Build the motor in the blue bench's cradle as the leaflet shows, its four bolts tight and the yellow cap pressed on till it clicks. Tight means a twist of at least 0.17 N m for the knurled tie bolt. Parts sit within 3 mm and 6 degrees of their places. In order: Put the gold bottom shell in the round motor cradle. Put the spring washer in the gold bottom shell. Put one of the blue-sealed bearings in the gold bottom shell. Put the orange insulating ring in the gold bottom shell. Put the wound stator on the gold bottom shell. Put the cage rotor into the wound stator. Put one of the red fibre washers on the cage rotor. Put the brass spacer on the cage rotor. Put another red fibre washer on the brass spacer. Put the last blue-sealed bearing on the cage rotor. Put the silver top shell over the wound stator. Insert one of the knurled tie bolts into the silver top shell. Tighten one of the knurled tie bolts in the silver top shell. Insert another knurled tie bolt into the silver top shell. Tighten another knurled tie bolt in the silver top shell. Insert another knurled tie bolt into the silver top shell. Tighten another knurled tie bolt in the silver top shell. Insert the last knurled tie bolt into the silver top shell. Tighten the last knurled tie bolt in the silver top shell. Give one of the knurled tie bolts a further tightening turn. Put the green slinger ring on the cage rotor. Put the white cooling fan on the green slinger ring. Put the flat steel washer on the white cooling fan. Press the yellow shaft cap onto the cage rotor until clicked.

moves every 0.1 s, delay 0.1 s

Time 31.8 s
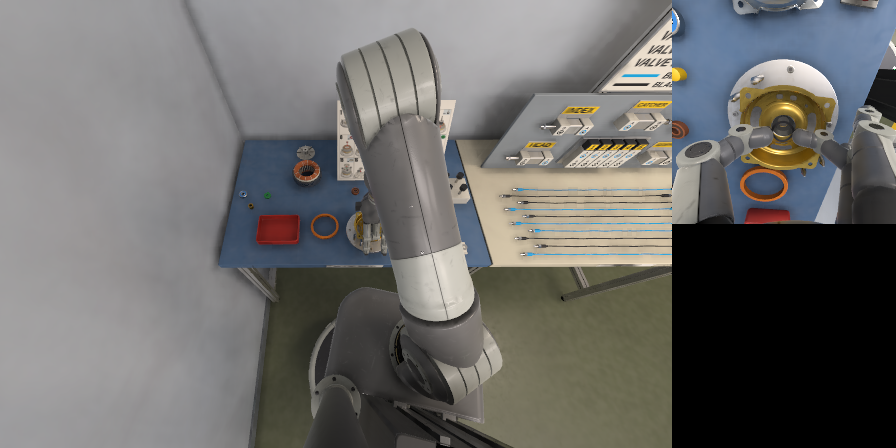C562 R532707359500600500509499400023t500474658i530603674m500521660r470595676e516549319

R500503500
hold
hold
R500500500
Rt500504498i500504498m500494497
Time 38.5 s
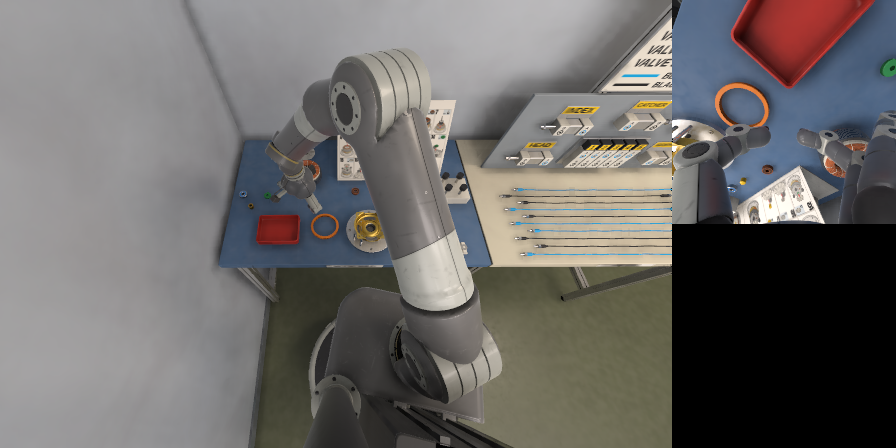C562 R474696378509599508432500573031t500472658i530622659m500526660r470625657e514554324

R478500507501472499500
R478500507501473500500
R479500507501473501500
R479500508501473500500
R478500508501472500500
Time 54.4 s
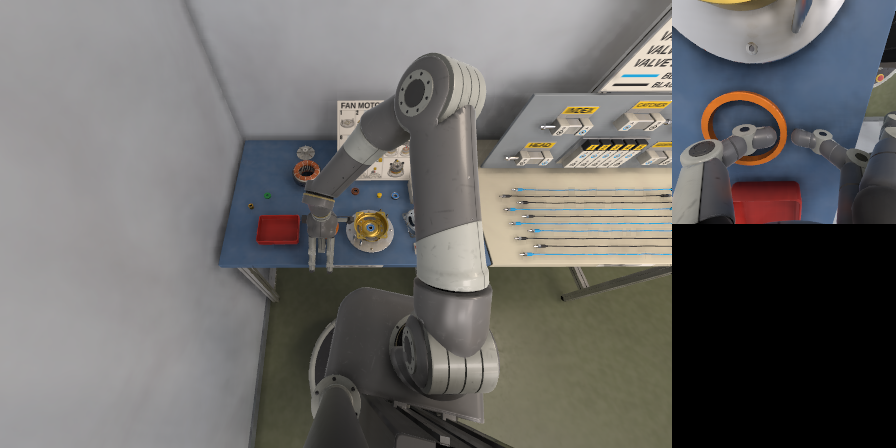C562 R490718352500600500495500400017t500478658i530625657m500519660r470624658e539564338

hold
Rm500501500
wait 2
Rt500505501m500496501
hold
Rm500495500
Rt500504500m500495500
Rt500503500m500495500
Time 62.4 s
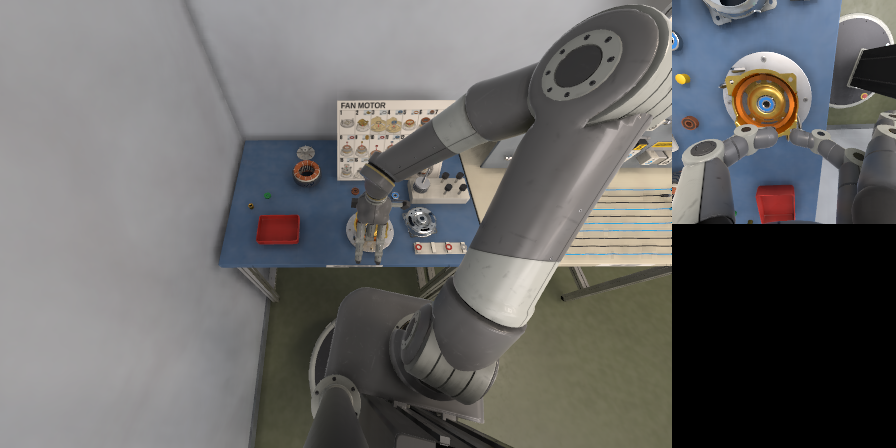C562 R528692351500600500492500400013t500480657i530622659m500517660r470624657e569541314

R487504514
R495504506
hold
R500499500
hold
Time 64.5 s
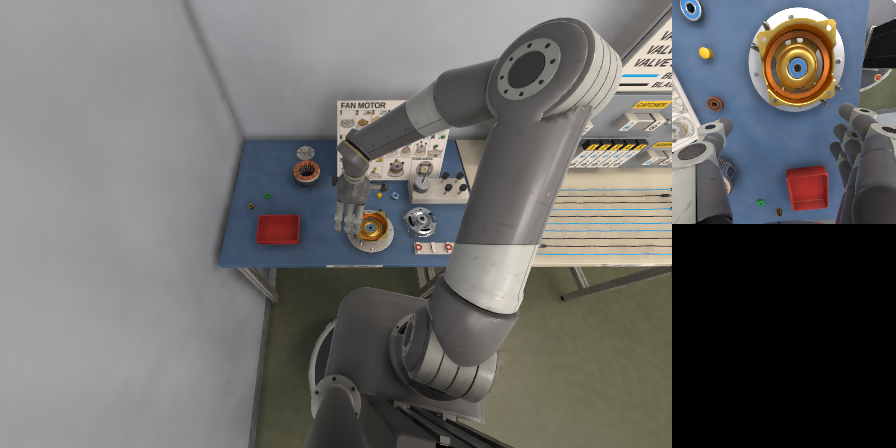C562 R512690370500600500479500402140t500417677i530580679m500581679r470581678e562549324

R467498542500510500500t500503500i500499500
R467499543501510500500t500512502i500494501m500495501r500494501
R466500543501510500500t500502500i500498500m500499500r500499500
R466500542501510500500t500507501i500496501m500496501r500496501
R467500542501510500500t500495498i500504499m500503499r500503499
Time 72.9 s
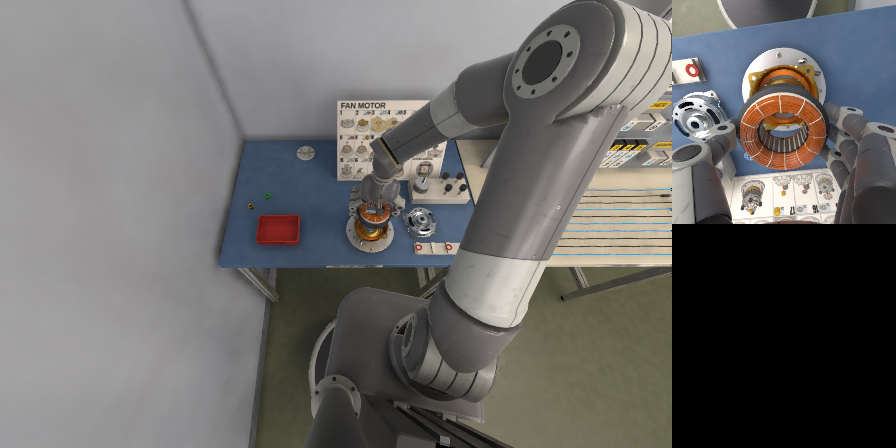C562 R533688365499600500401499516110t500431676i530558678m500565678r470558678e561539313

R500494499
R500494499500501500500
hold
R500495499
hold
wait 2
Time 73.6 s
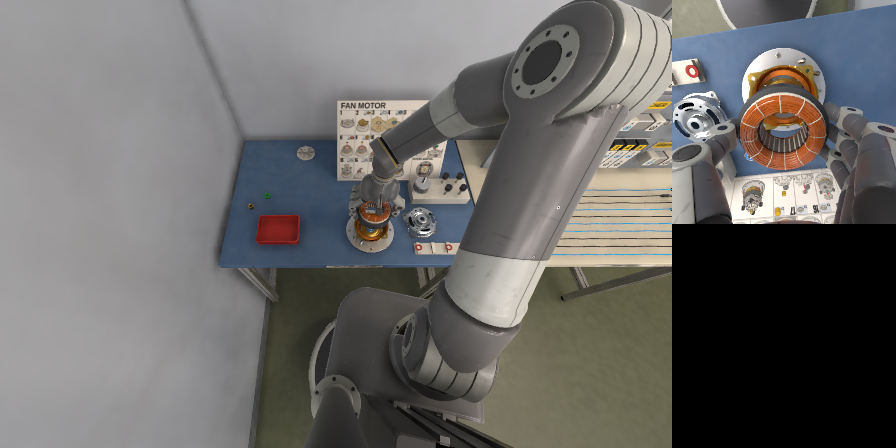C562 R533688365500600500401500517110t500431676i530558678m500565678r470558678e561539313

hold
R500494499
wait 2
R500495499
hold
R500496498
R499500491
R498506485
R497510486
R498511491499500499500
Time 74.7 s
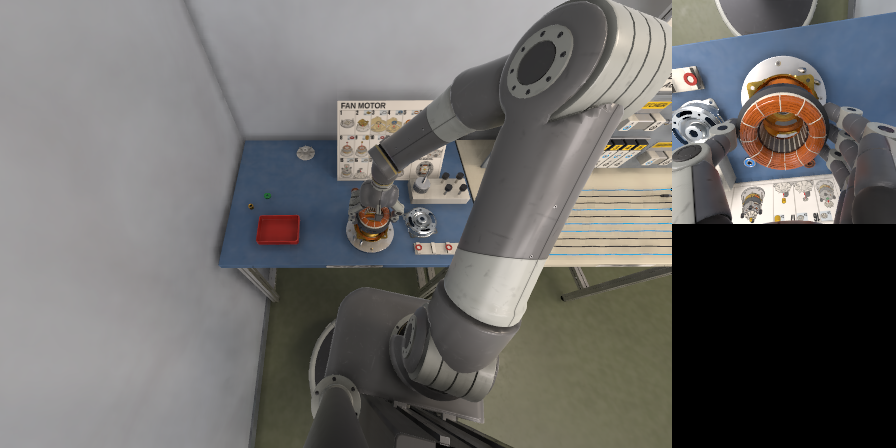C562 R533691361500600500401500517110t500431676i530558678m500565678r470558678e560539313

R499509496
R500506498
R500502499
R501500499
hold
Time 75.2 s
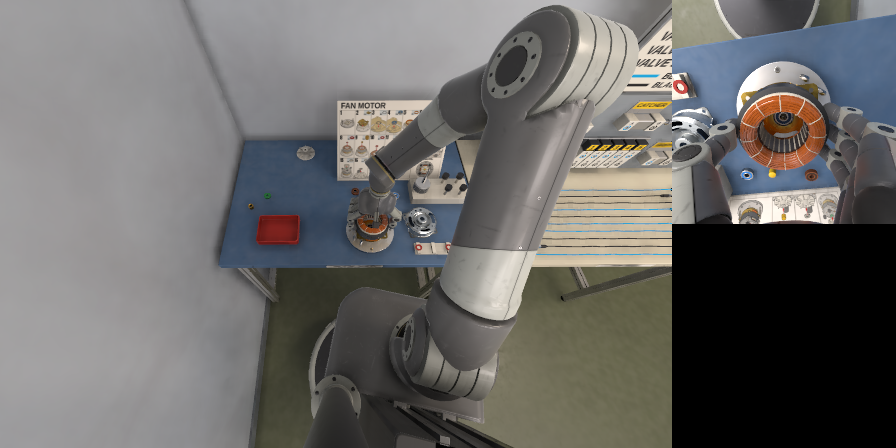C562 R532698359500600499401501517110t500431676i530558678m500565678r470558678e558543318

R500496499
hold
hold
R500501499t500513501i500493500m500494501r500494500
Rt500501500i500500501m500500501r500499500
Rt500499500i500502500m500502500r500502500
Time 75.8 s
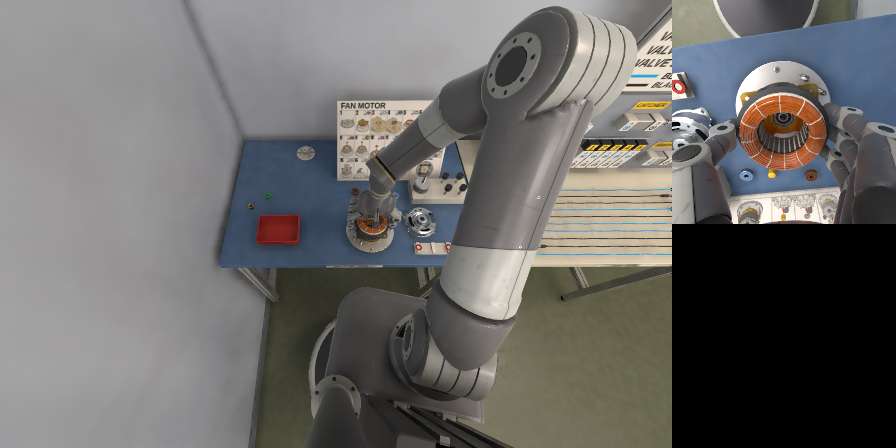C562 R532698359500600499401500517111t500431676i530558678m500565678r470558678e558543319

Rt500497500i500503500m500502500r500503500
Rt500497500i500503500m500503500r500504500
Rt500494500i500510500m500507500r500511500
Rt500493500i500514500m500510500r500514500
Rt500495500i500511500m500506500
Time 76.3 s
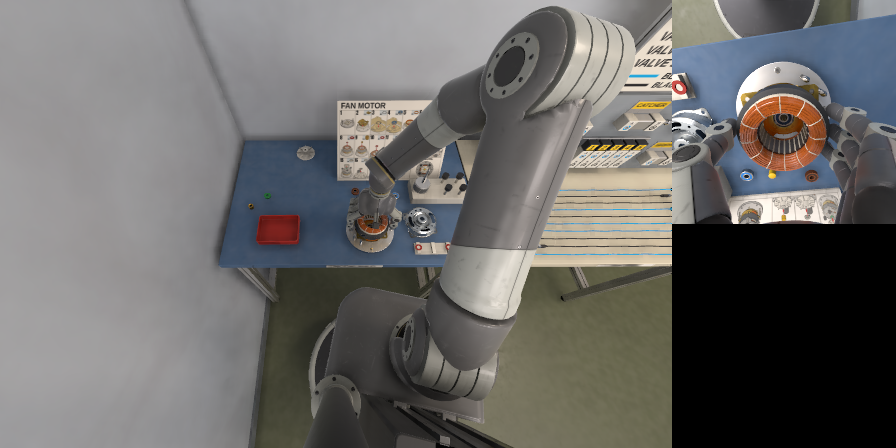C562 R532699359500600499401500517123t500425676i530566678m500572678r470567678e558543319

Rt500498500m500501500r500505500
Rt500501500
hold
hold
R500496500
R500491500
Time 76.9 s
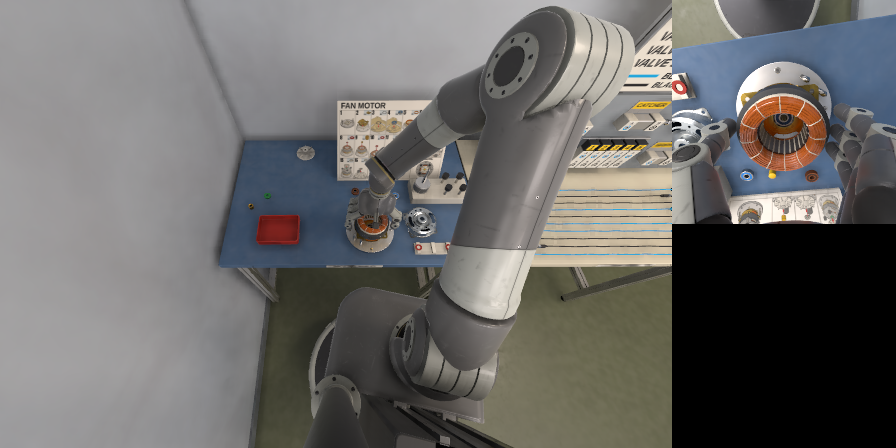C562 R532698359500600499401501517128t500423676i530574678m500575678r470574678e558543319

R500485500
R500479500
R500479500
R501483500
R500490500
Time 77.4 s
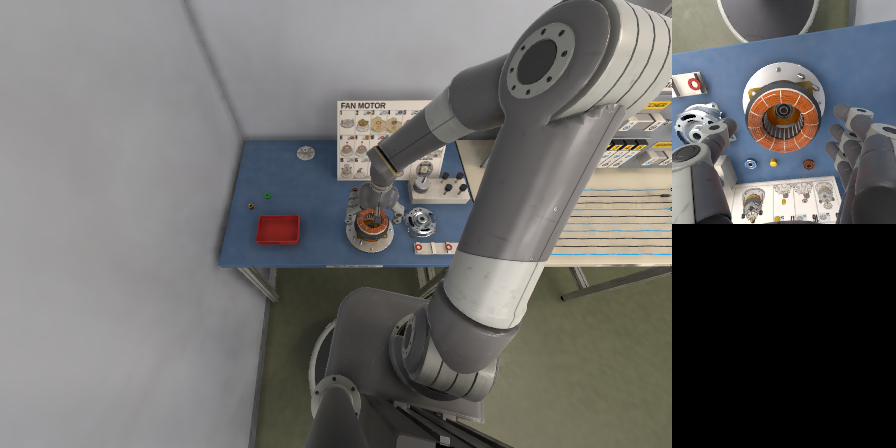C562 R532689359500600500401501517128t500423676i530574678m500575678r470574678e559538313

R500496500500500500500
hold
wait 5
R500500501
hold
hold
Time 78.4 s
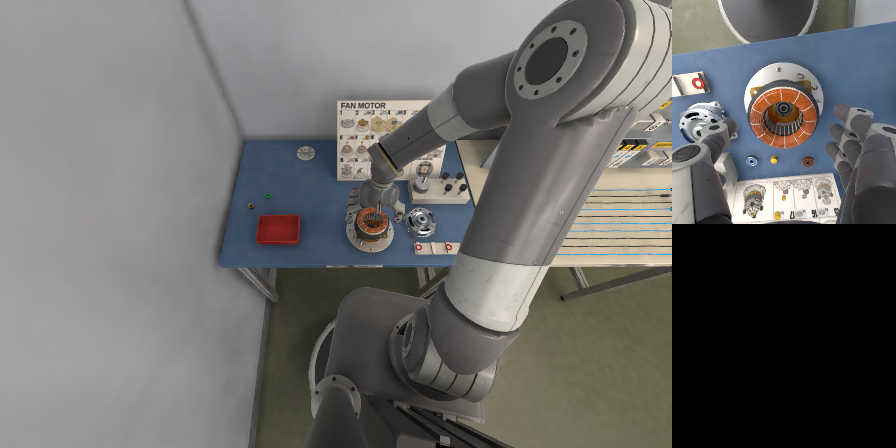C562 R532687359500600499401501517128t500423676i530574678m500575678r470574678e559537310

hold
Rt500499501i500503500m500501500r500503500
Rt500495501i500516497m500505500r500515497
Rt500493502i500528492m500510500r500534490
Rt500488501i500540483m500513500r500536487
Rt500493501i500535482m500510500r500533482
Rt500495500i500522486
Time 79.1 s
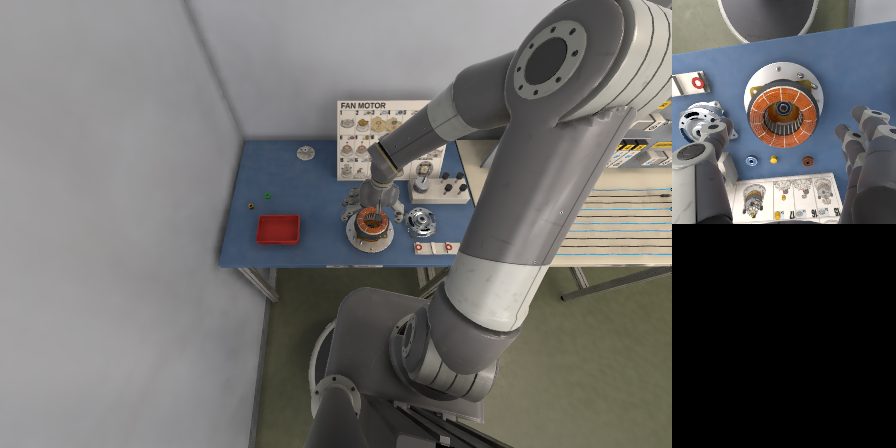C562 R532687359500600499401501517142t500417677i530595674m500583678r470599673e559537310

Rt500496499i500509493r500511492
Rt500496498
Ri500504496
R503494503t500507499i500503497m500492500
R509485507t500511500m500488500
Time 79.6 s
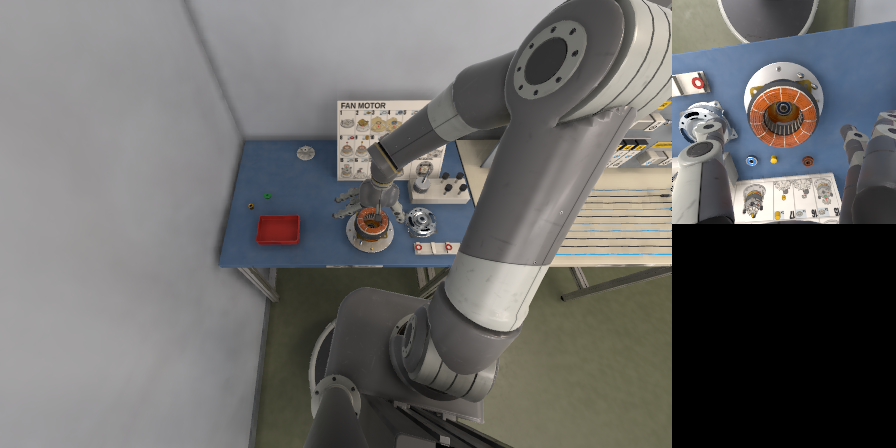C562 R532687359500600499401501517152t500408676i530622660m500590678r470625657e559537310

R518478514t500511499m500490499
R529477523500499501500t500509499m500490499
R537481531t500508499m500490499
R541486533500499500500t500507500m500488500
R542490534t500507500m500488500
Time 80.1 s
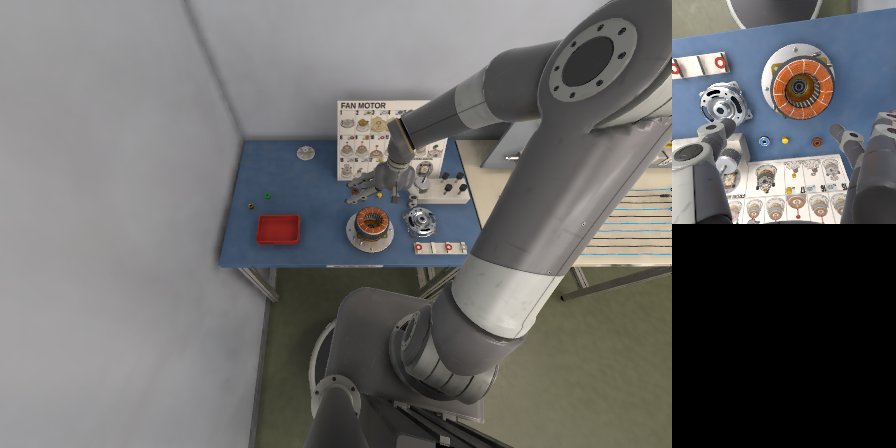C562 R544677369500600500401500516126t500423676i530621660m500573678r470625657e566535306

R542493535t500507500m500487500
R543496535t500507500m500488500
R543497535500499500500t500508500m500488500
R541499534t500508500m500488498
R541501533t500509500m500488493
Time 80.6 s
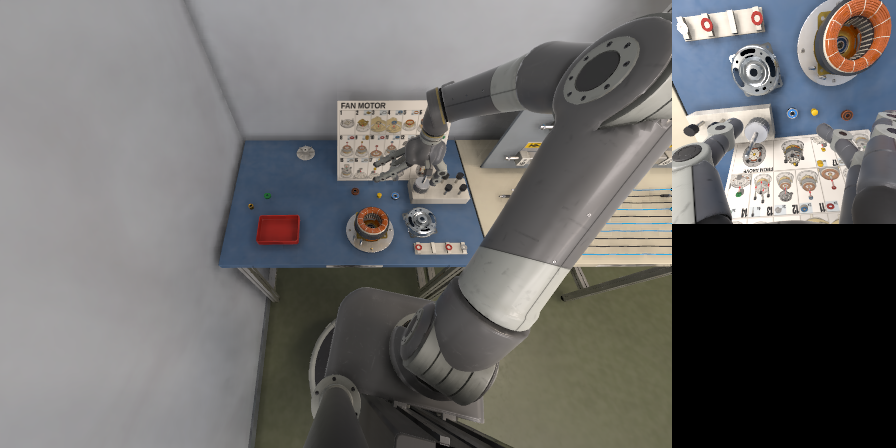C562 R567673389499600499401499514098t500433676i530621660m500554678r470625657e577543312

R534502528501499499500t500510500m500488488
R525503521t500510500m500487485
R514502512t500510500m500489489
R506501504t500509498m500490494
Rt500511491m500491498
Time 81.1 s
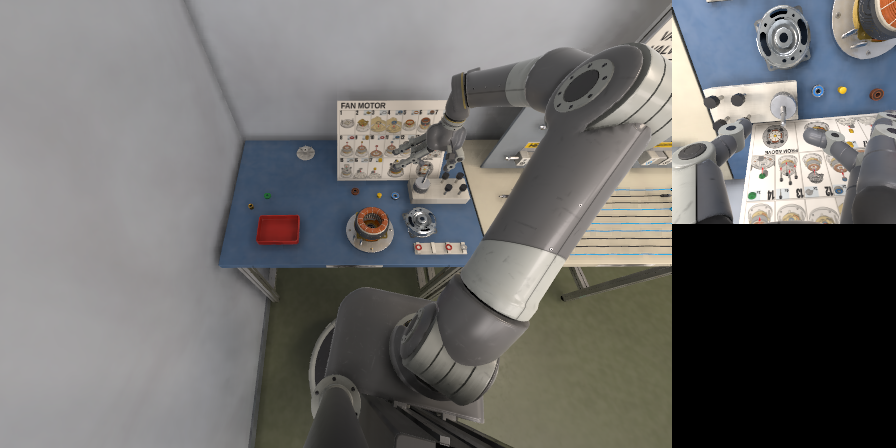C562 R583674401499600499401499513067t500444676i530621660m500535663r470625657e583552319

Rt500512487m500494500
Rt500512484m500495500
Rt500512489m500497500
Rt500509494
Rt500507499
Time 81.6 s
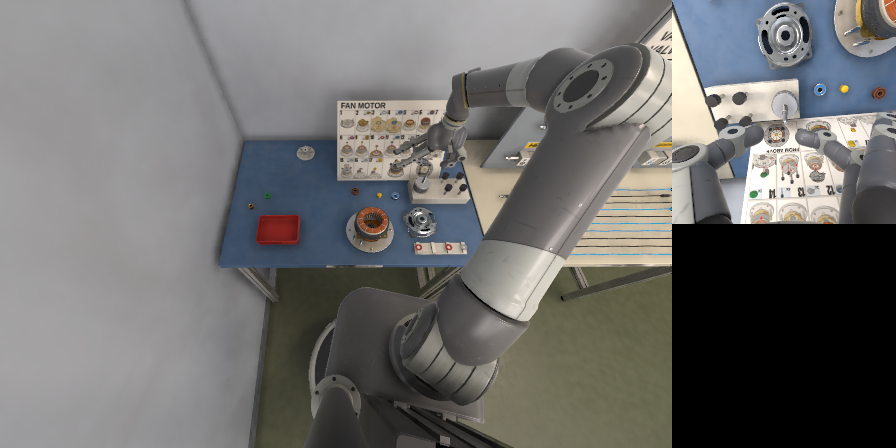C562 R584674402500600500401500513036t500465659i530621660m500524660r470625657e583552319

Rt500505500
Rt500506501
Rt500504500i500503497m500497499r500499501
R499504500t500501500i500504496m500498500
R498513500t500502499i500502498m500494498r500496503
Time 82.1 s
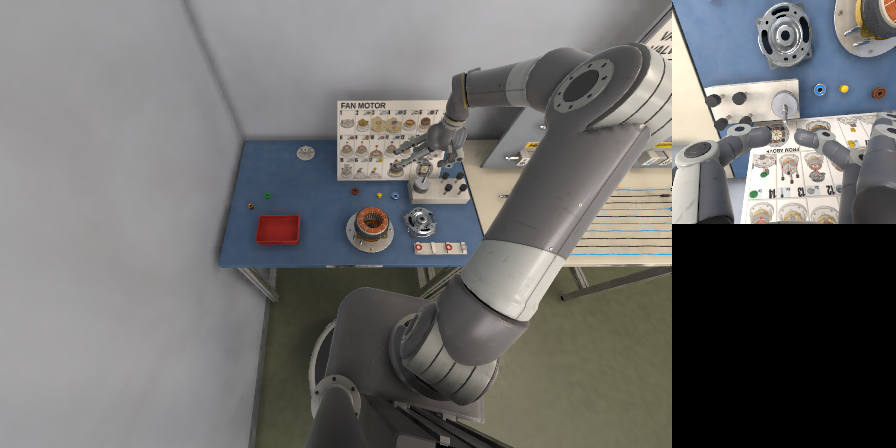C562 R584674402500600500401500513025t500474658i530621661m500522660r470625657e583552319

R498520501t500501500i500505496m500501500r500501500
R498522501
R498518500
R499513499m500502501
R500507500
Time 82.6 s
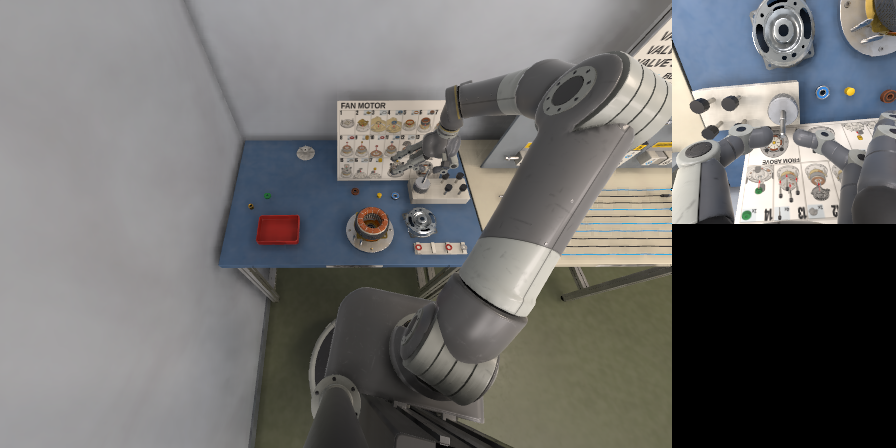C562 R583684402500600500401500513023t500475658i530623659m500521659r470624657e584556322

hold
hold
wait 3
Rt500506500m500495500
hold
Rm500495500
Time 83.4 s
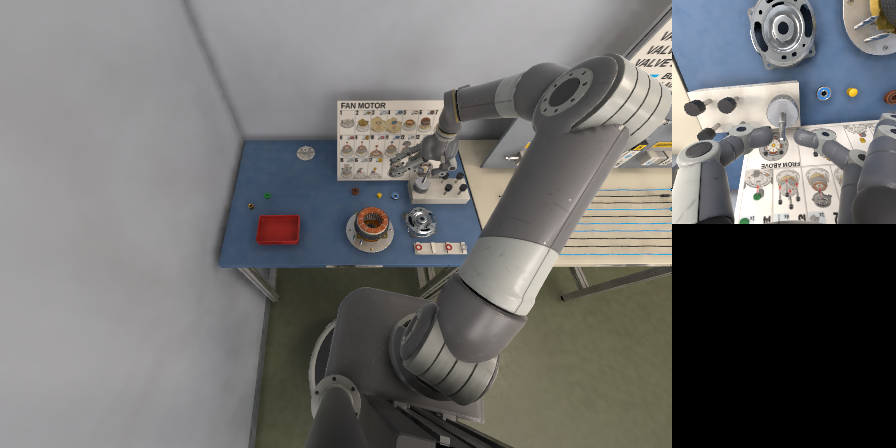C562 R583686402500600500401500513023t500476658i530623659m500522660r470624657e584557323

Rt500504500m500495500
Rt500503500m500495500
Rt500503500m500495500
Rt500504500m500495500
Rt500501500m500495500
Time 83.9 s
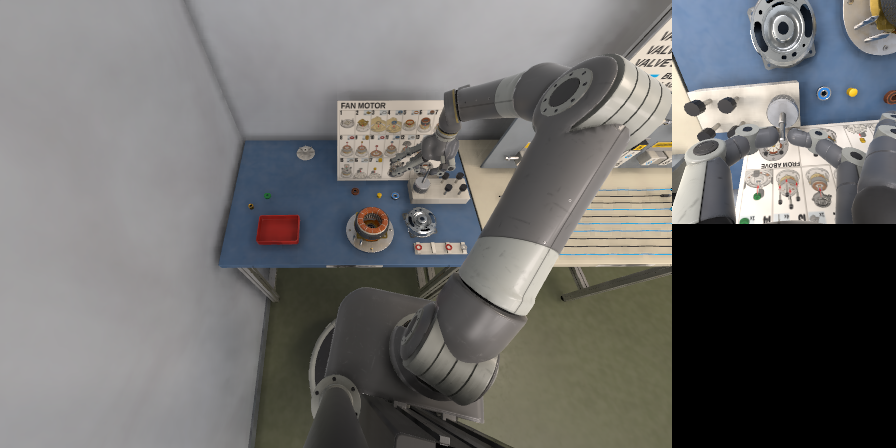C562 R583685402500600500401500513009t500481658i530623659m500514660r470624657e584557323

Rt500499500m500495500
Rt500502498i500501499m500496497r500499501
Rt500508495i500498502m500489493r500495505
Rt500513492i500494505m500483488r500493506
Rt500513493i500491507m500482488r500493506
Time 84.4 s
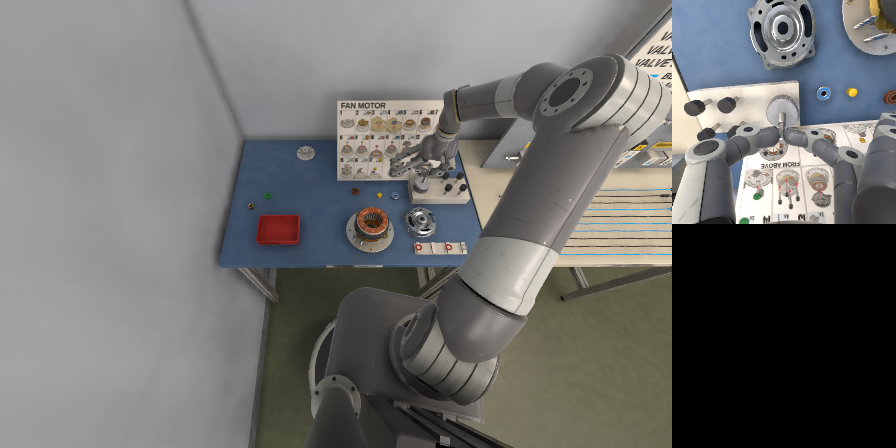C562 R583686402500600500401500513003t500483658i530622659m500510660r470623658e584557323

Rt500513493i500491507m500481488r500492506
Ri500494504r500492506
Ri500497502r500492506
Rr500492505
Rr500492505
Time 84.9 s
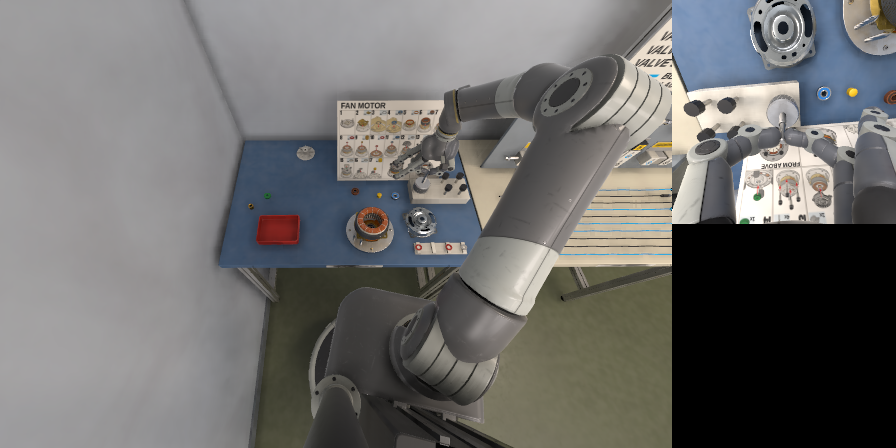C562 R583686402500600500401500513001t500485657i530608670m500510659r470613667e585557323

hold
Rr500494503
hold
Ri500502499r500496502
Rr500496502
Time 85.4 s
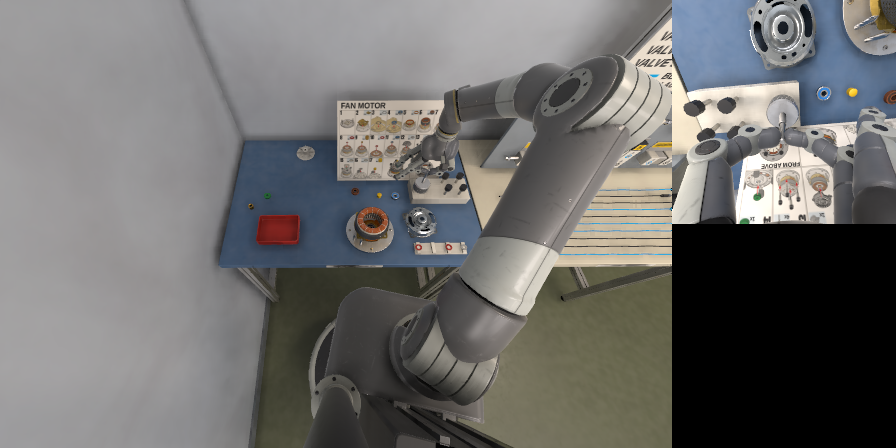C562 R583686402500600500401500513001t500485657i530606672m500510659r470601674e585557323

hold
hold
R500487500r500497501
R499473499
R494460494
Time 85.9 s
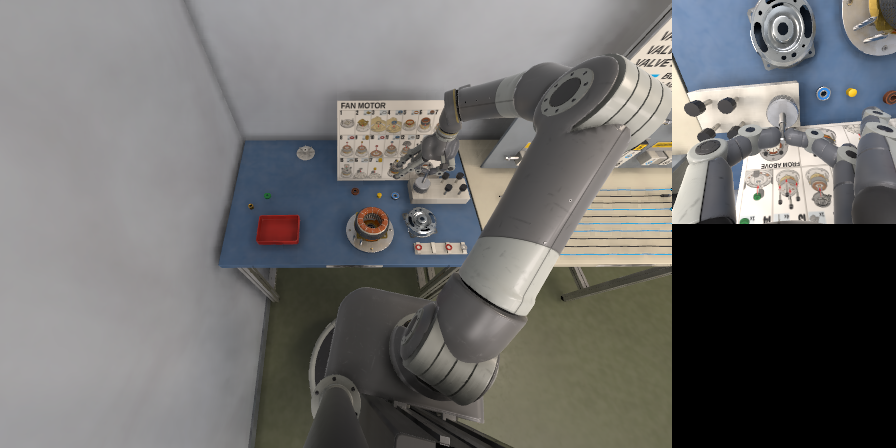C562 R583684402500600500401500513001t500485658i530607671m500510660r470597676e584557322

R486454488
R475458480
R467467472
R462476468
R460482466
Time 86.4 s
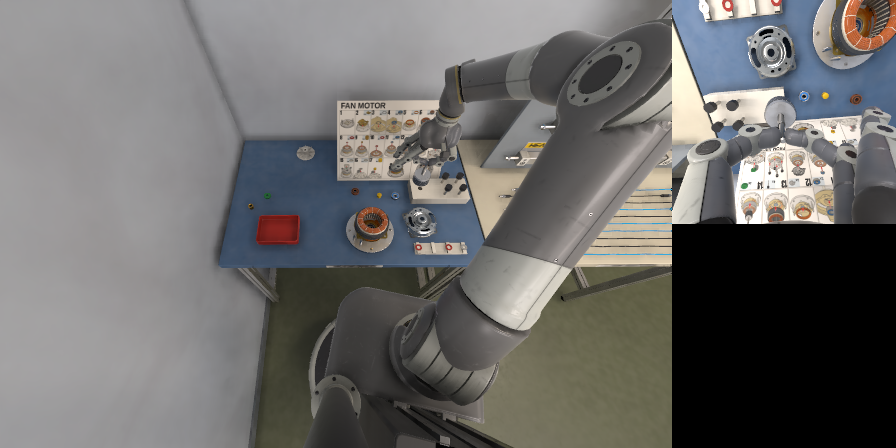C562 R575666395500600501401500513001t500485658i530608671m500510660r470595676e577542310

R459487466
R458490465e483483477
R458493465e483485478
R459495465
R459496466
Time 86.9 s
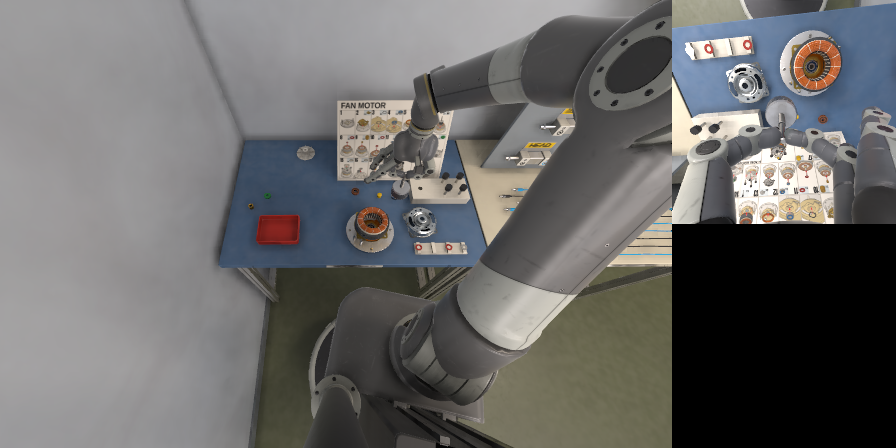C562 R551658375500600501401500513001t500485658i530608671m500510660r470595676e566530296

R462498468
R471500475499499501500
R481501484
R491500492
hold
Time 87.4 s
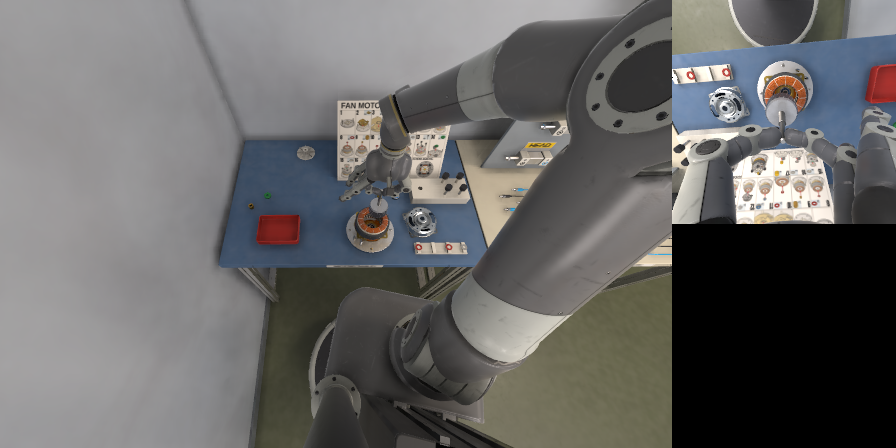C562 R533658360500600500401500512001t500485658i530608671m500510660r470595676e558525288

R500498500500500500500t500511493m500480486
hold
hold
hold
R501498500
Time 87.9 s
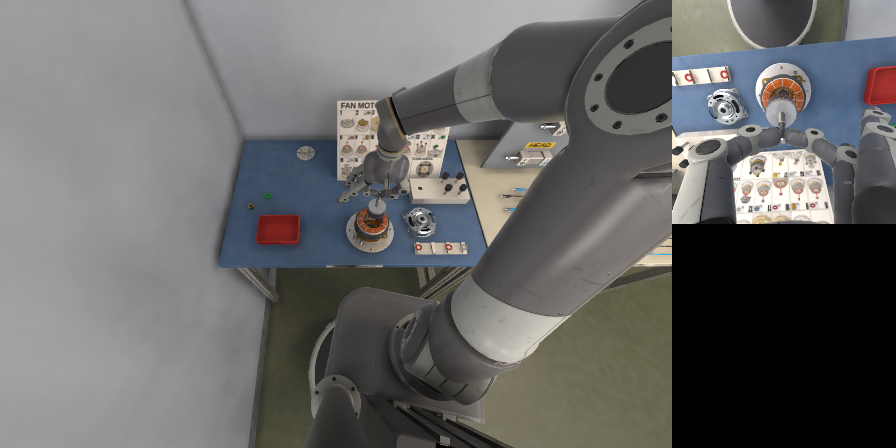C562 R532659359500600500401500512001t500485658i530608671m500509660r470595676e557525288

hold
hold
hold
R500506499501500502500
R500514499501500504500
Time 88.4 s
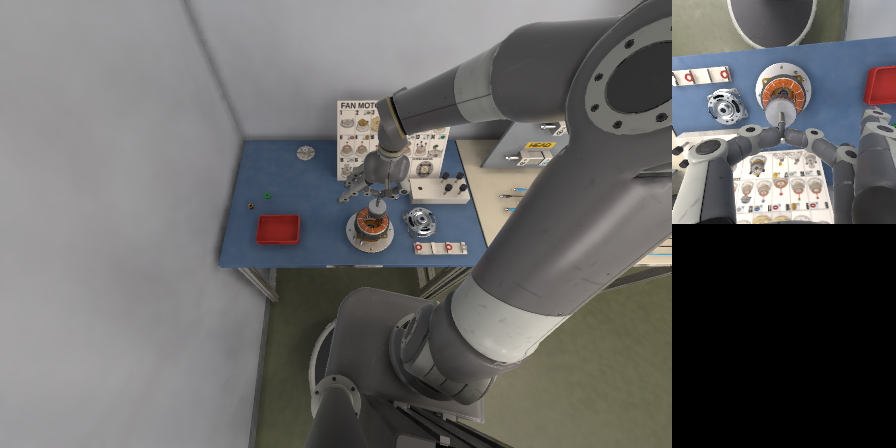C562 R532659359500600500401500512001t500485658i530608671m500509660r470595676e557525288

R500517499501500503500
R500516499
R499514499
R499512500
R501506500
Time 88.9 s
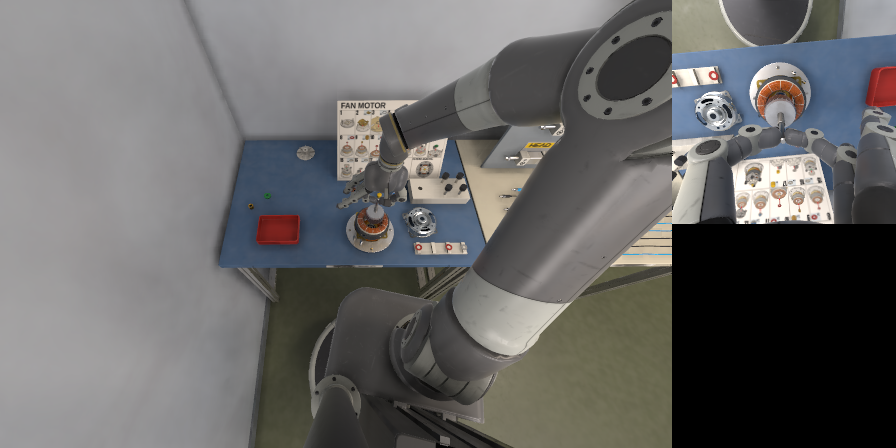C562 R532668359496600501401496512001t500485658i530608671m500509660r470595676e561528294

hold
hold
hold
hold
R500498500
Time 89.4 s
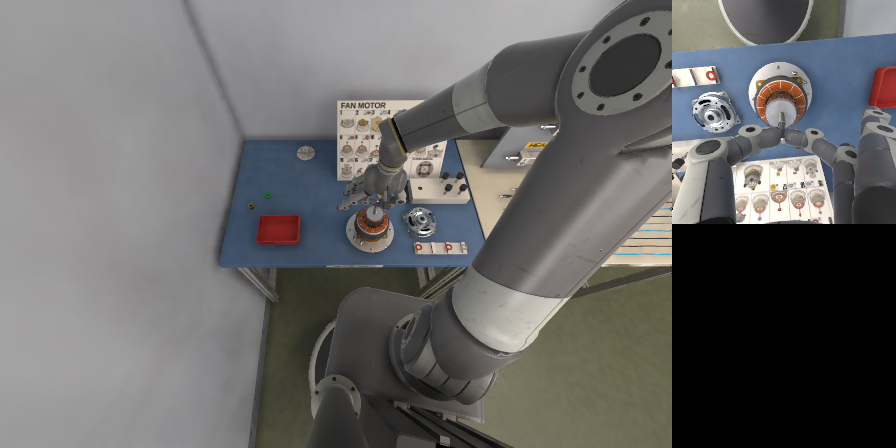C562 R532670359496600501401496512001t500485658i530608671m500509660r470595676e561529296

hold
hold
R500502500
R500506500500500501500
R499509500
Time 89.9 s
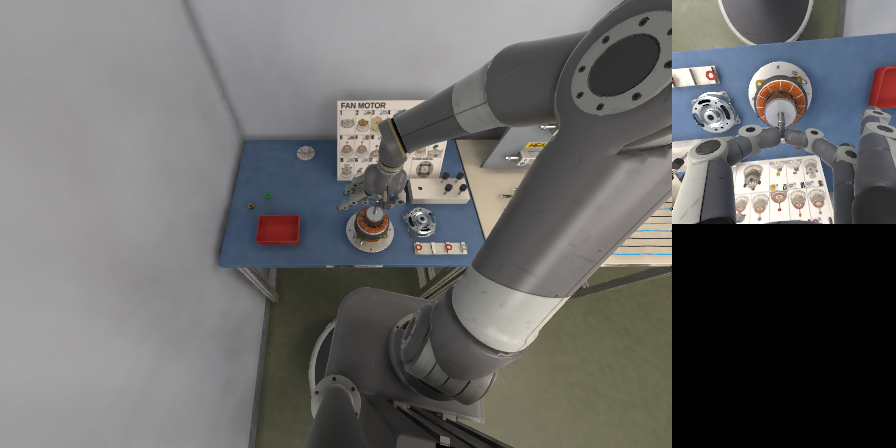C562 R532671359496600502401496513001t500485658i530608671m500509660r470595676e561529296

R500510499
R500510499
R500510499
R500509500
R501507500
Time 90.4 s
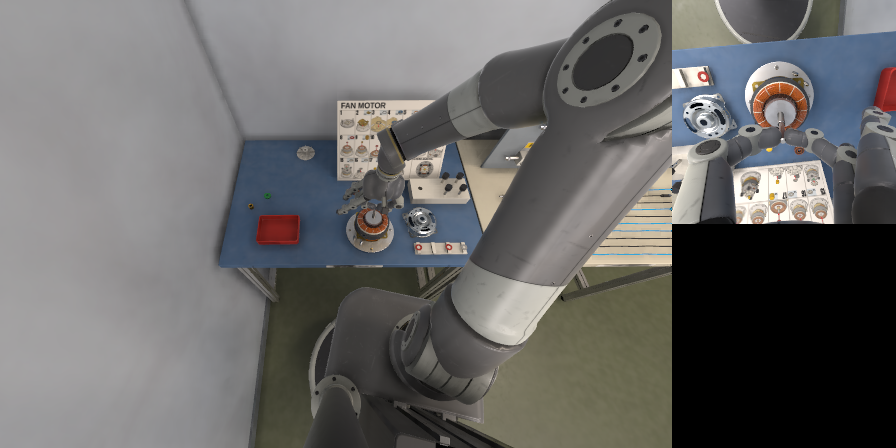C562 R532677359495600501401495512001t500485658i530608671m500509660r470595676e562532301

R501504500
R500503499
R499502499
R500502499
R500502500
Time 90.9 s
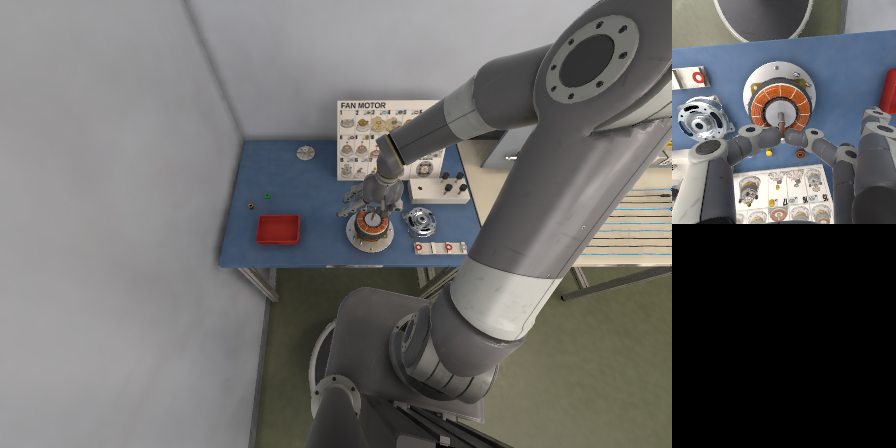C562 R532681359495600501401495513001t500485658i530608671m500509660r470595676e562534304

R500502500
hold
hold
R501501499t500508496m500484490
Rt500503499m500494497
Rt500499500m500501500
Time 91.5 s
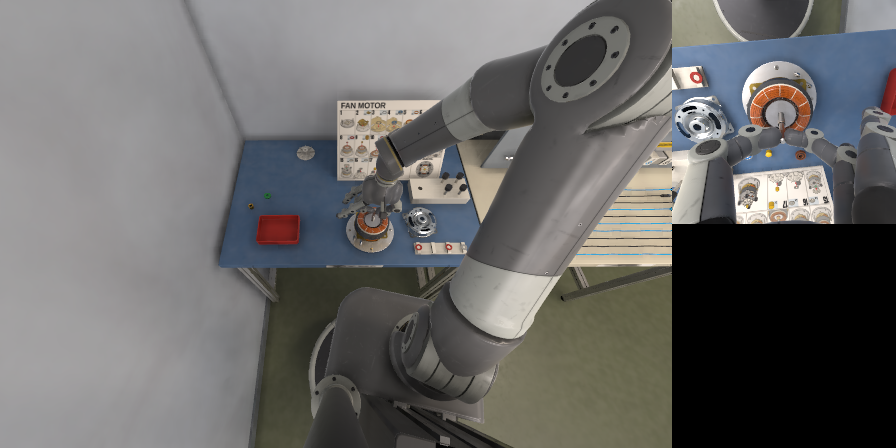C562 R532682359495600502401495512001t500485657i530608671m500509660r470595676e562534305

Rt500498500m500502500
Rt500497500m500503500
Rt500496500m500503500
Rt500491500i500508494m500510500r500514492
Rt500494500m500508500r500520489
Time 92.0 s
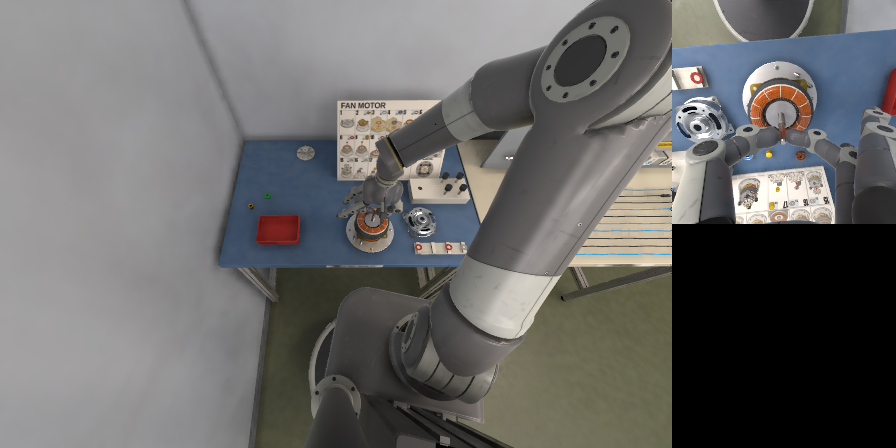C562 R532683359495600501401495512008t500482658i530608671m500513660r470595676e562534305

Rt500498500i500509493r500520488
Ri500510492r500516489
R500499500t500501500i500509492r500510492
R500493500r500507494
R500488500
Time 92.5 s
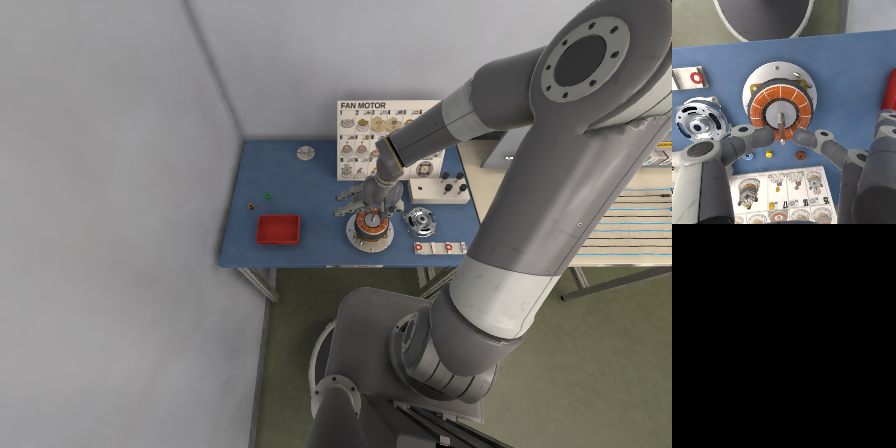C562 R532683359495600501401495512020t500477658i530621660m500521660r470621660e562534305

R500486500i500502498r500504496
R499487500
R500492500
Rr500505496
hold
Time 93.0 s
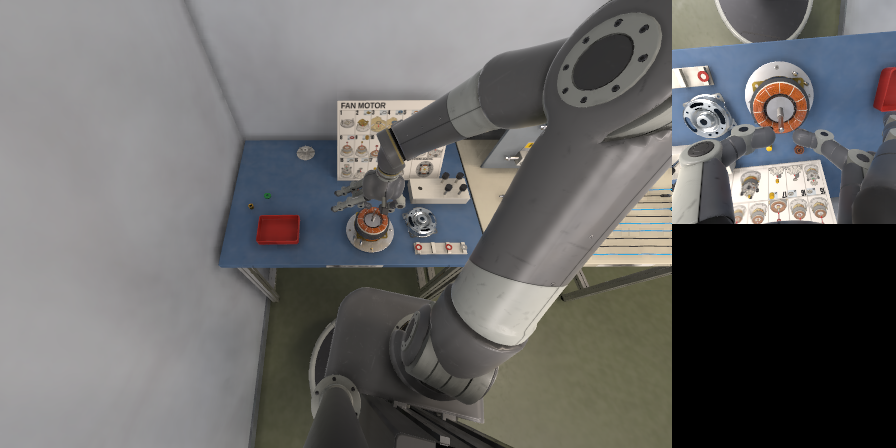C562 R532676359495600502401495512020t500477658i530624657m500521660r470621660e562531301

Rr500503497
hold
hold
R500497500500505500500t500498500m500502500
R501494500500509500500
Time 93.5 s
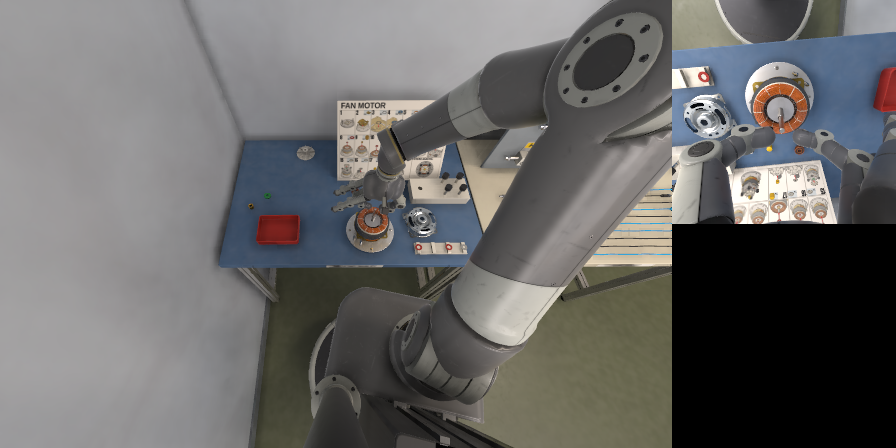C562 R532676359495600501401495512020t500477658i530624657m500521660r470625657e562531301

R502494500500512500500
R503495500500514500500
R503496499500516500500
R504497498500517500500
R506496498500520499500
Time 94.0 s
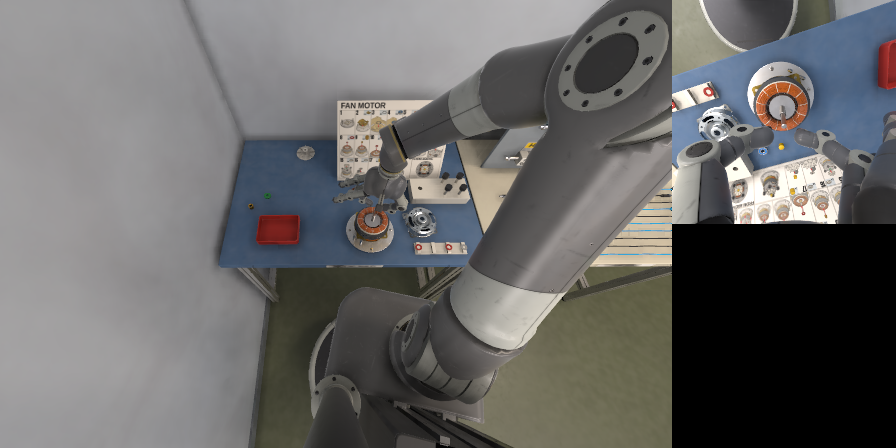C562 R533674359495600503407495536024t500475658i530624657m500523660r470625656e559529297

R508496498500524499500
R511497498500527500500
R512497497499528500500
R513498496499527500500
R513498496500527500500
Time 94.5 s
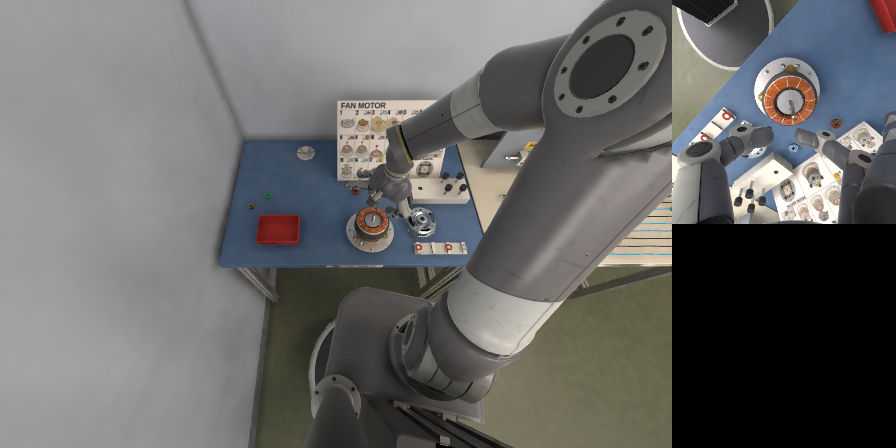C562 R538672358498600504433496574024t500475658i530624657m500523660r470625656e556527294

R515498496500527500500
R516499496500527500500
R517499496499527500500
R517499496499527500500
R517499496500527499500
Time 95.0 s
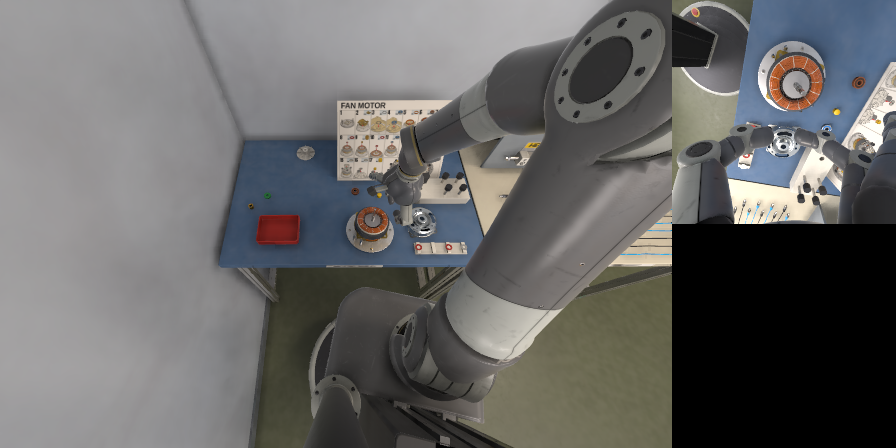C562 R546671356499600504480496598024t500475658i530624657m500523660r470625656e554526290

R518500495500528499500
R518500495499527500500
R519500495499527500500
R520500496500527500500
R520500495500527500500
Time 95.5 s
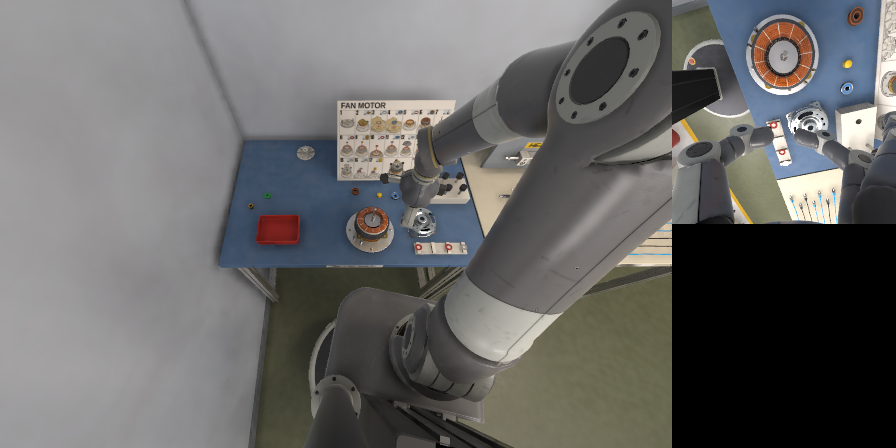C562 R555671353501600503528497596024t500475658i530624657m500523660r470625656e554525289

R520500495500527500500
R520501495500527500500
R520501495500528500500
R520501495499528500500
R520501495499527500500
